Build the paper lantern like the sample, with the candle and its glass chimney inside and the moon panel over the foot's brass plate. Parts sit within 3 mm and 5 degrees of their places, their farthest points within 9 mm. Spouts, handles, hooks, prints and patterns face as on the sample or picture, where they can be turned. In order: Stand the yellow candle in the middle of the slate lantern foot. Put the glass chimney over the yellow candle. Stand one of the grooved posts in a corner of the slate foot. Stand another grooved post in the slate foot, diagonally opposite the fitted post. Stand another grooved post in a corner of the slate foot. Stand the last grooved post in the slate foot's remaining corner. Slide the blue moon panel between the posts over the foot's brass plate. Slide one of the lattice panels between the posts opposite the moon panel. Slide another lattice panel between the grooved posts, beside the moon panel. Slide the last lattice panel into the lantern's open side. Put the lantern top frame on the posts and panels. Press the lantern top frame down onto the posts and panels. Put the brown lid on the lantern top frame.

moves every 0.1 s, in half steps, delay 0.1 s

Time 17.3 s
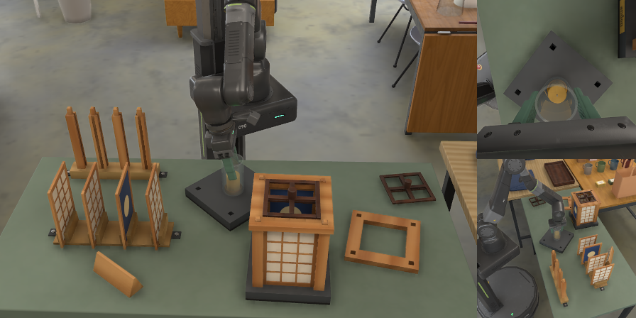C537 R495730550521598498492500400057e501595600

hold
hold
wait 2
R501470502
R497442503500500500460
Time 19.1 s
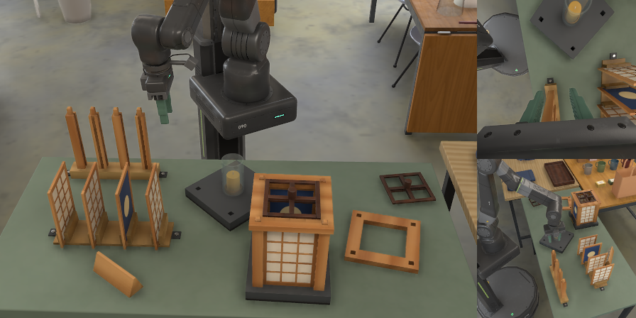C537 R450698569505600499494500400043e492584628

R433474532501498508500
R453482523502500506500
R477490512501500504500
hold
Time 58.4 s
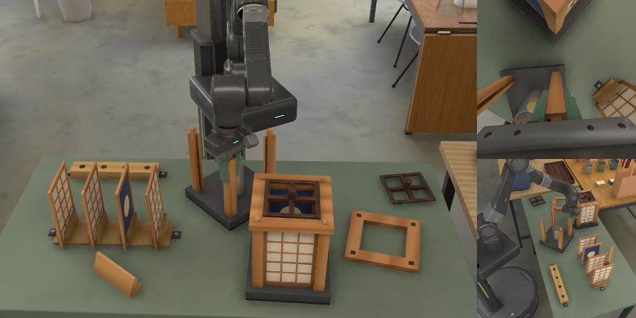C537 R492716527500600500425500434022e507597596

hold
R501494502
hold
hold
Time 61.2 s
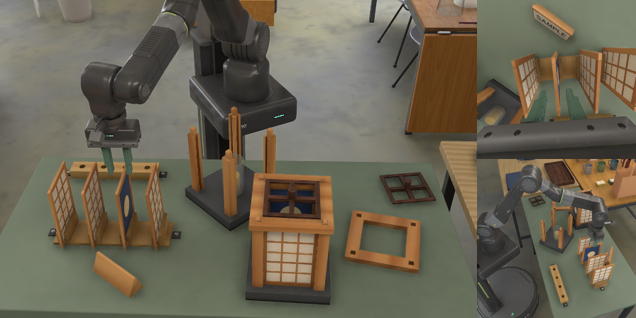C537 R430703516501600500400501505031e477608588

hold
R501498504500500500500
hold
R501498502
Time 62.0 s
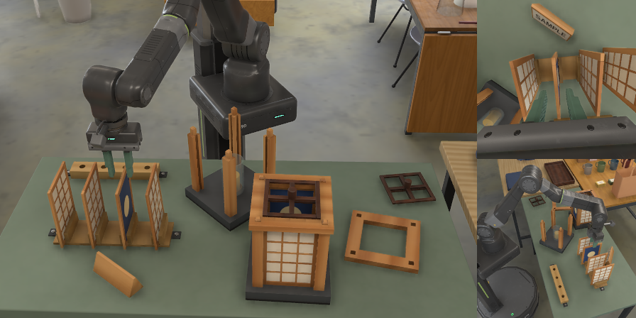C537 R430706517500600500400500505031e477608588

R501544502498500501469
R501528502
R501512504500500500500
R501502502
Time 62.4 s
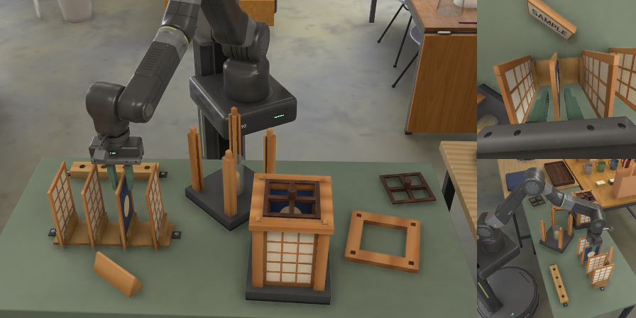C537 R430715517500600500400500505014e476611585

hold
hold
hold
hold
R503478503499500498504
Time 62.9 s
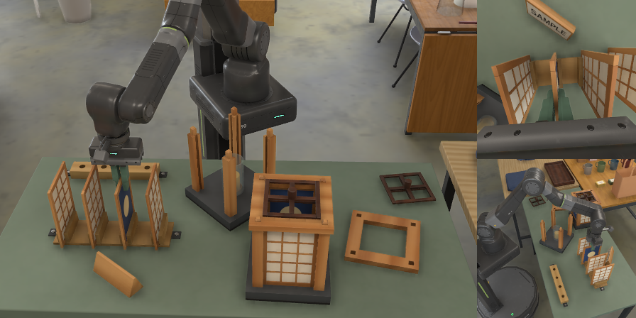C537 R430715517499600500400499505005e476612585

R503456503
R503440503499496498500
R506434506499492498500
R514418510499488498500
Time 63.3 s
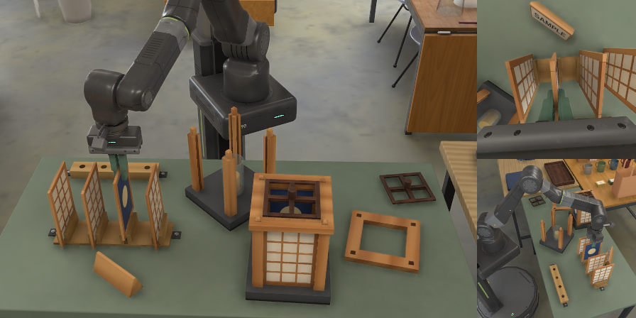C537 R430705517500600500400500503005e477609587

R520404514500484500500
R525400517500482500500
R527400516502482499500
R525400517500482500500
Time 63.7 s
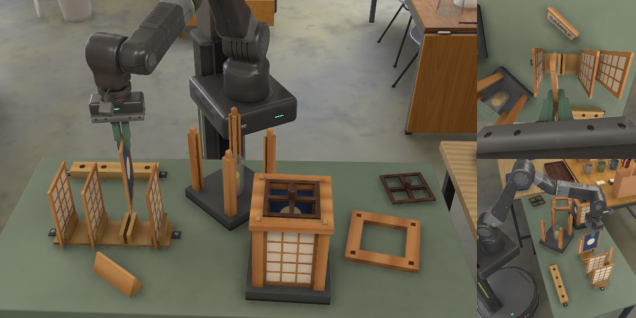C537 R435685519500600500400500491005e481602595

R528402520500482500500
R544414529500482500500
R561432536500480500500
R577450543500480500500
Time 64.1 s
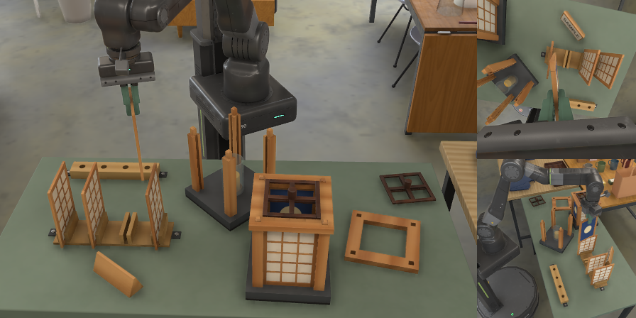C537 R443666524500600500403500477005e486595604

R583460549502482499500
R586466552502482499500
R586470552500482500500
R588478552500482500500
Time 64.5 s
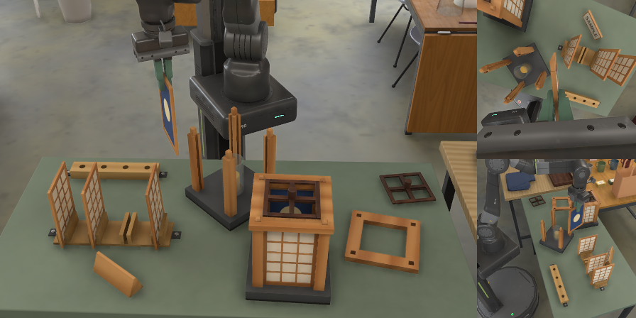C537 R461657535500600500407500463005e496587617

R588486552500482500500
R591494553499482498500
R591498553499482498500
R591498553502482499500
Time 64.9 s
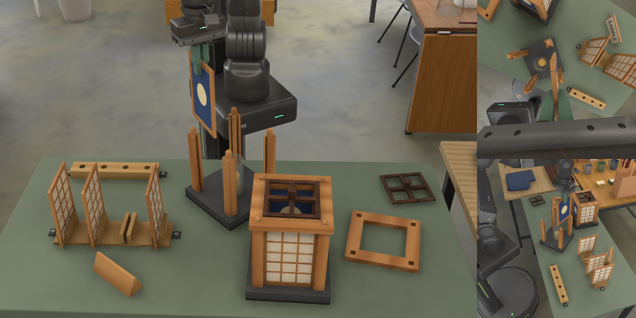C537 R480655546500600499413499451005e503582633

R591498553502482499500
R588500552500482500500
R580502548499484498500
R559514534501486497500
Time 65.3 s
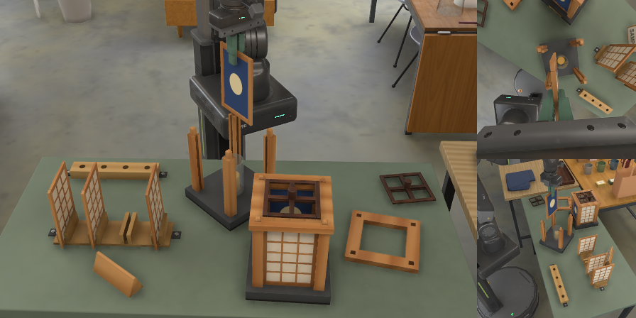C537 R500655557499600500421499439005e506580647

R537524521502488499500
R518518509500494500500
hold
R501500502
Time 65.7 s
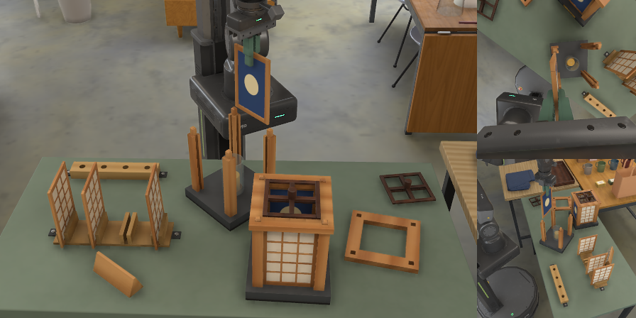C537 R507659561500600500425500434005e506579652

hold
hold
R500506500
R500514500
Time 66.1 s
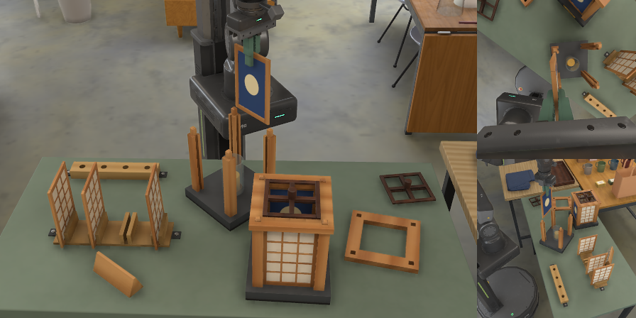C537 R507659562500600500425500434005e506579652

R501524502
R501530502
R501530502
R500526500
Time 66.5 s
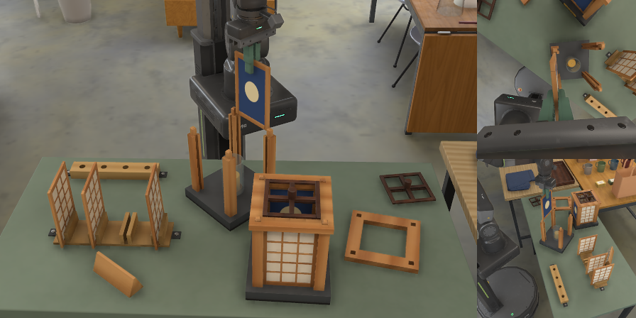C537 R507664562500600500425500434005e506579651

R500514500
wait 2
R500500500
R500492500
hold
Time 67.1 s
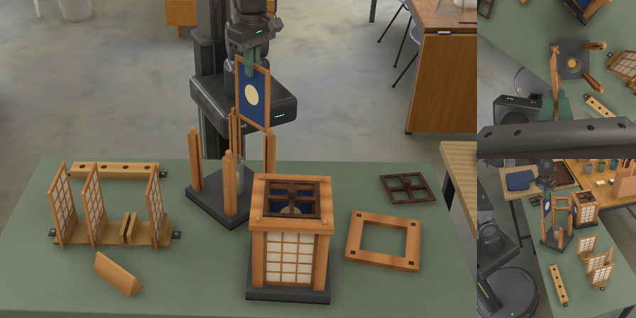C537 R507666562500600500425500434005e506579650

R501494502
hold
hold
hold
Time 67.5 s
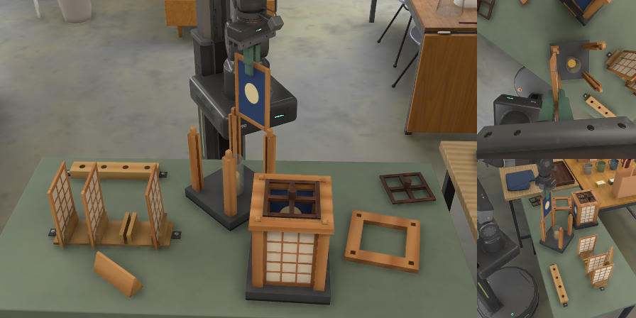C537 R507665562500600500425500434005e506579650

hold
R500500500
hold
R500500500
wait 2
R500502500
R500504500
R501510502
R501514502
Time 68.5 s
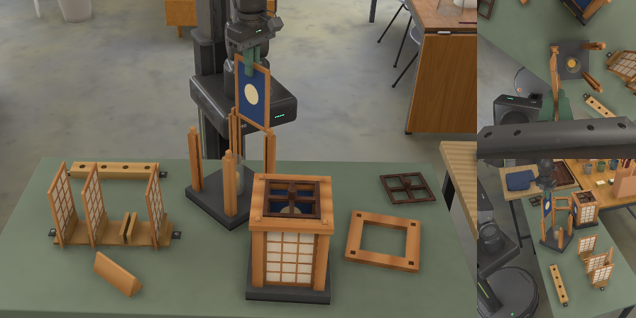C537 R506665561500600500425500434005e506579650

R500510500
hold
hold
hold
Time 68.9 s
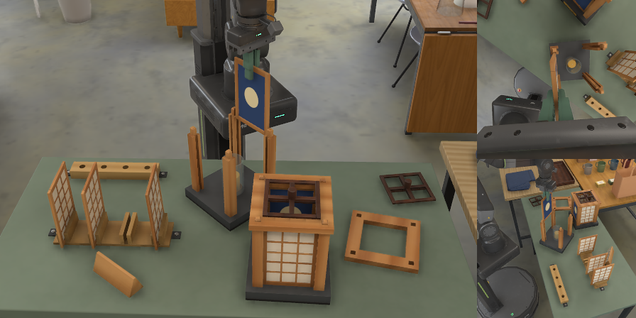C537 R506667561500600500425500434005e506579649

R501528502500500500509
R501560502
R500582500
R500592500
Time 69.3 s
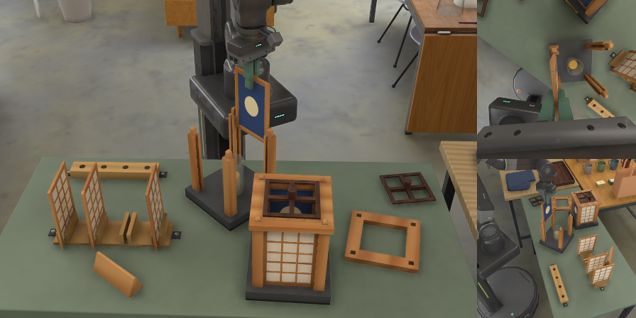C537 R506676561500600500425500434005e507580647

R500598500
R500596500
R501590502
R501578502
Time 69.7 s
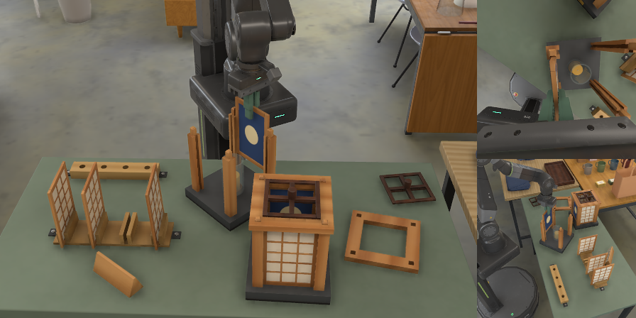C537 R506698561500600500425500434006e509581635

R501558502
R501538502
R501520502
R500510500
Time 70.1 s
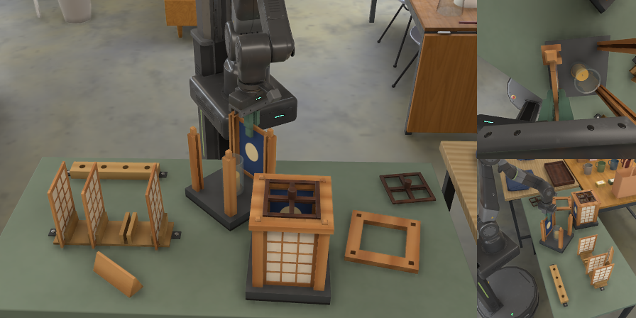C537 R506709561500600500425500434006e511584626

hold
R500504500
hold
hold
R501504502500500500526
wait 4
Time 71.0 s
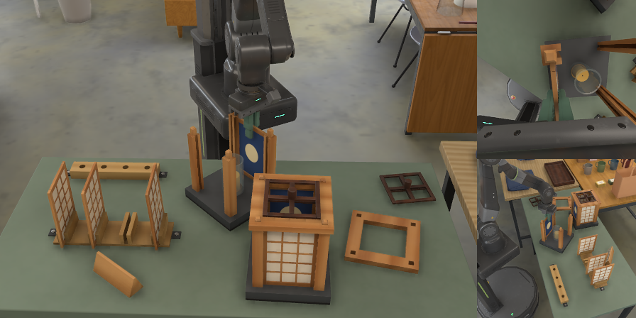C537 R506710561500600500425500434006e511584625

R500500500
hold
hold
hold
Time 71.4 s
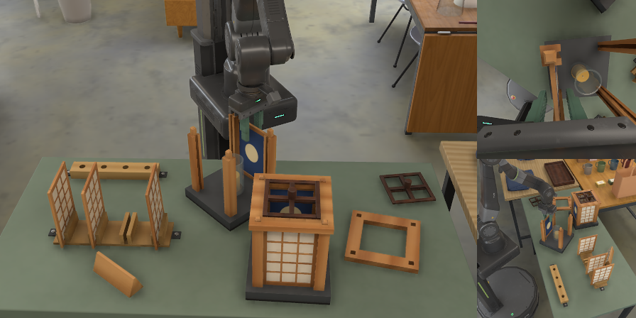C537 R506710561500600500425500434032e511584624

hold
R501472502
R494444502500504500500
R471432502500514500500
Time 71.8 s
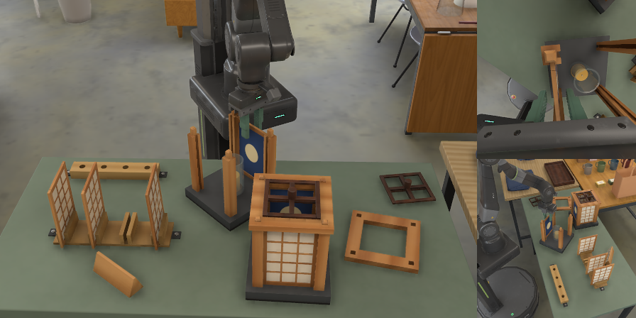C537 R506706561500600500424500434032e511584626

R442434499500524500500
R422446489500526500500
R412458480500526500500
R412472465500528500500
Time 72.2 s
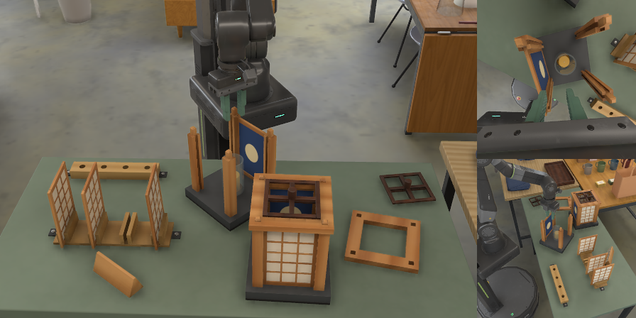C537 R493693559500600500415500448032e506581634

R415482451500528500500
R421492437501526502500
R428500428501526502500
R436512425501526502500
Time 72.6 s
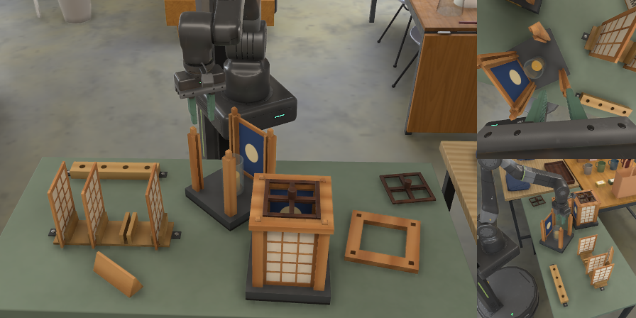C537 R475690547500600500406501467032e501584625

R441522423498526501500
R443530423498526501500
R444532424498526501500
R443534429500526500500
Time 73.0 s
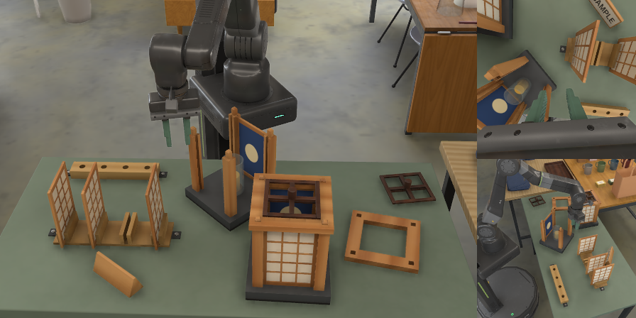C537 R461695530500600500401501486032e495592607

R444532437500526500500
R453526451499520503500
R465516468499514503500
R484506484
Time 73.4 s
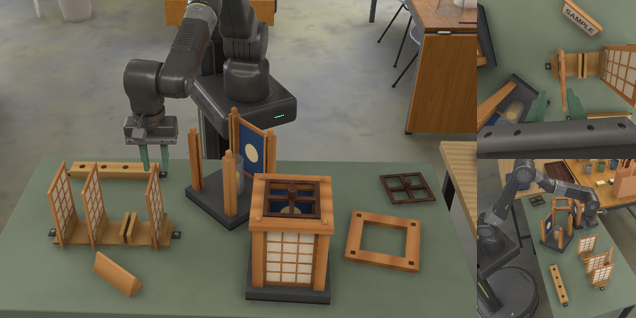C537 R450702517500600501400500503032e488602592

R495500498
hold
R501498504
hold
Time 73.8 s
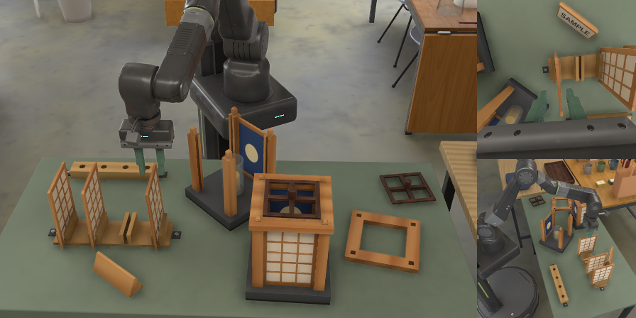C537 R449703515500600500400500505032e486604590

hold
R501498504
R502496506
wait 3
R496524501
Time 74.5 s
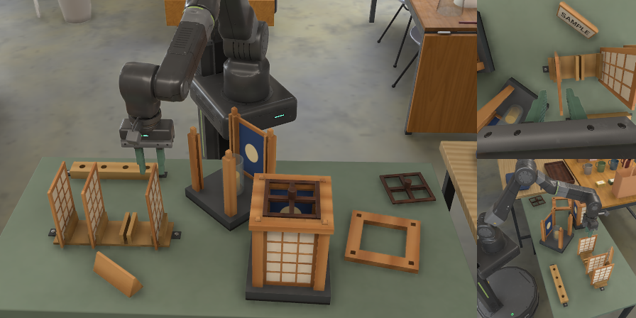C537 R449702516500600500400500505032e487604590

R492546503
R495554504
R499544504498500501468
R501528504
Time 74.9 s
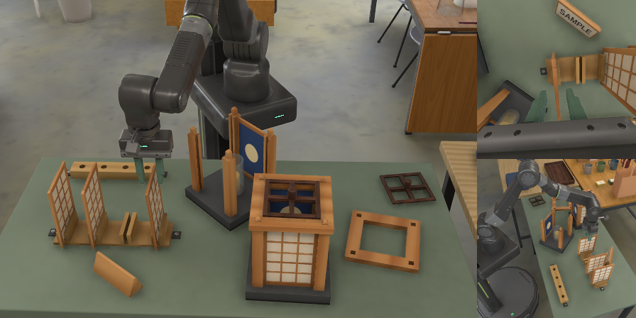C537 R448711516500600500400500505032e485606587

R501512502
hold
hold
hold
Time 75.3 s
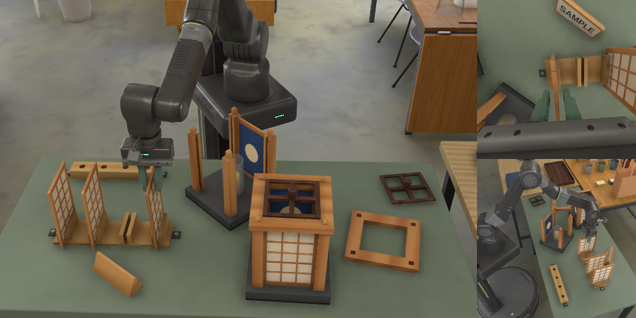C537 R448715516500600500400500505011e485608586

R499498503500500500500
hold
hold
hold
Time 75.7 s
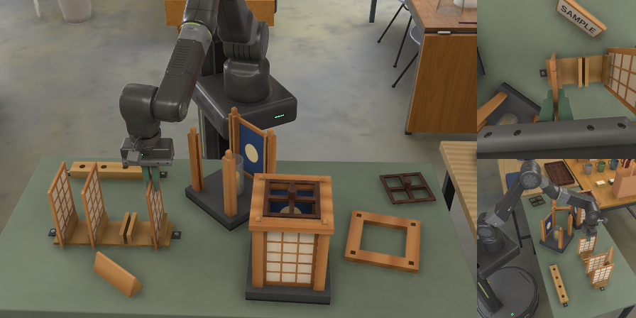C537 R448715516501600500400501505005e485608586

R499478503501500502504
R501456502
R501442504499496503500
R507438508499488503500
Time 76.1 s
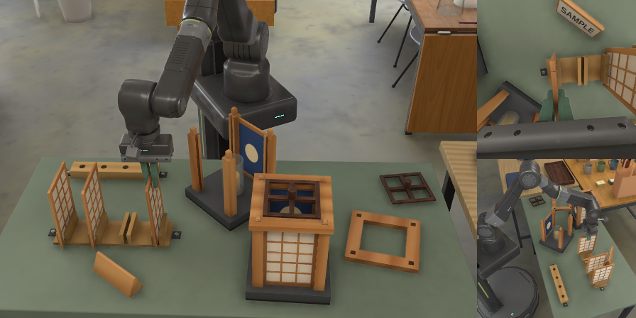C537 R448711516501600500400501505005e485606587

R521428516501480502500
R534418524500474500500
R540414530500472500500
R543414532500472500500
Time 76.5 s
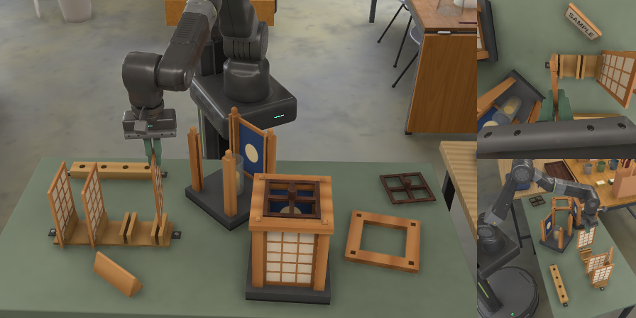C537 R452695518500600500400500491005e489599595

R545416531500472500500
R543416532502470499500
R544416533502470499500
R545416533500472500500
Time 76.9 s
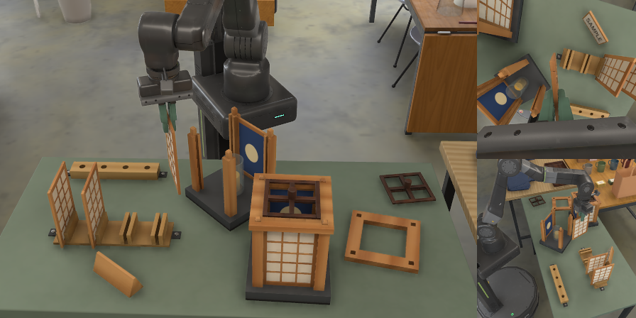C537 R461677525500600500405500470005e495591607

R545416533500472500500
R548422534500470500500
R559446541500470500500
R565474545500472500500
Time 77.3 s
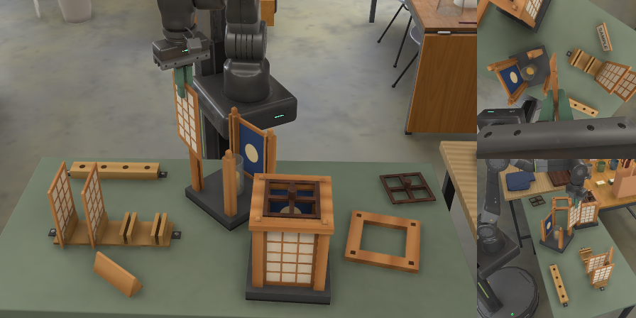C537 R471659532500600500414500449005e500586619

R551502535500478500500
R529520522501484497500
R512518511501492497500
R504504505500498500500
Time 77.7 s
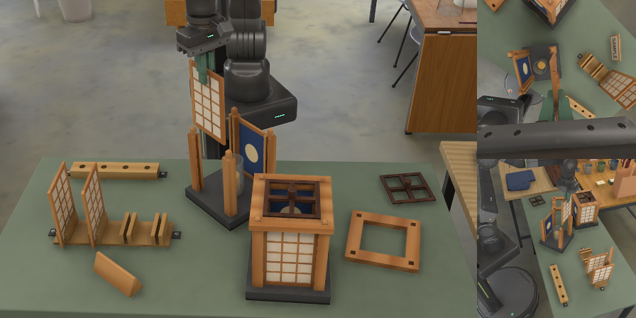C537 R481658539500600500424500435005e503583628

R501498502
hold
hold
hold
R501506502
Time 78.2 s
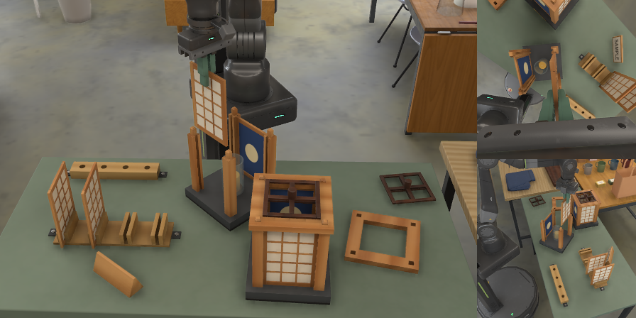C537 R481659539500600500425500434005e503583628

R501514502500498500500
R501522502
R501528502
R501530502
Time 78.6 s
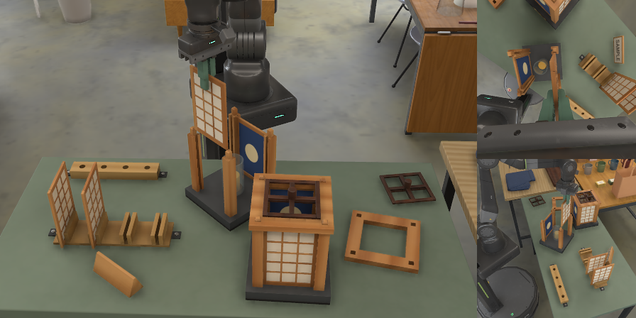C537 R481662539500600500425500434005e503583627

R501526502
R501514504
hold
hold
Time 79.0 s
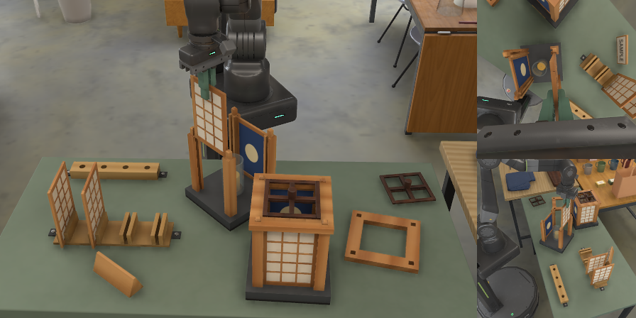C537 R481668539500600500425500434005e503583626

R501498502
hold
hold
R501528502500500500509
R501560502
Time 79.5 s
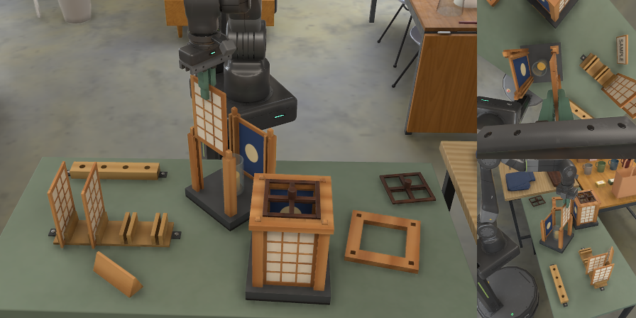C537 R481667539500600500425500434005e503583626

R501582502
R503592501
R501598502
R501596502
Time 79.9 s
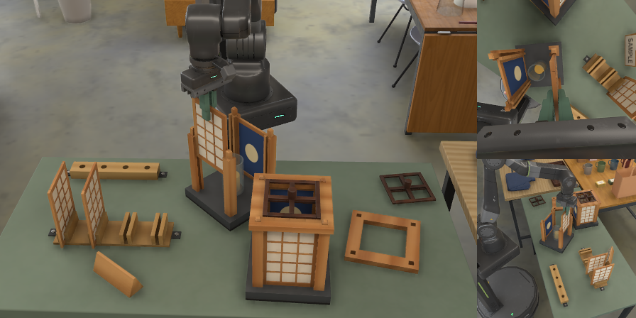C537 R481684539500600500425500434006e503585620

R501588502498502501500
R501578504
R501558504
R501536502
